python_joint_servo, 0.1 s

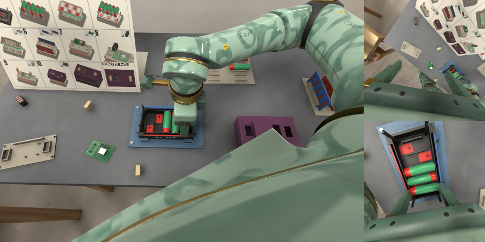R joints 74 44 -86 135 -147 114 -8, 315 -149 45, 0 0 -100, 87 -50 0, 69. L joints 125 33 -97 86 157 -124 97, 492 174 318, 0 0 -100, 0 -100 0, 110. Torso joints 356. Base. Head -29 62. Camera 116 -31 473, 41 -23 -88, -48 -88 0
right.servo_j([1.298, 0.765, -1.497, 2.356, -2.562, 1.993, -0.133])
right.gripper.move(0.069)
left.servo_j([2.178, 0.571, -1.699, 1.503, 2.740, -2.170, 1.700])
left.gripper.move(0.110)
torso.move(0.356)
base.move(0.000, 0.000, 0.000)
head.move(-0.501, 1.083)

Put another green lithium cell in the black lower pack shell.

right.servo_j([1.299, 0.766, -1.496, 2.355, -2.559, 1.993, -0.135])
right.gripper.move(0.084)
